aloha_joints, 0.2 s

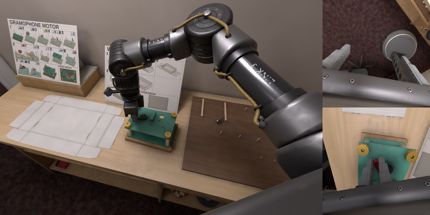R joints 99 1 -113 81 -68 13 -87, 548 -33 129, 0 1 -100, 98 -22 0, 13. L joints 4 124 4 139 -68 27 144, 295 458 311, 0 0 -100, 0 -100 0, 110. Torso joints 754. Base. Head -17 48. Camera 125 -23 647, 64 -19 -75, -29 -96 0
[0.068, 2.157, 0.072, 2.426, -1.186, 0.478, 2.522, 1.00, 1.735, 0.015, -1.980, 1.409, -1.185, 0.229, -1.516, 0.12, 0.754, 0.000, 0.000, 0.000, -0.294, 0.842]

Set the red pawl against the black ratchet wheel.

[0.065, 2.154, 0.071, 2.427, -1.185, 0.473, 2.523, 1.00, 1.733, 0.003, -2.000, 1.397, -1.173, 0.236, -1.516, 0.00, 0.755, 0.000, 0.000, 0.000, -0.295, 0.842]
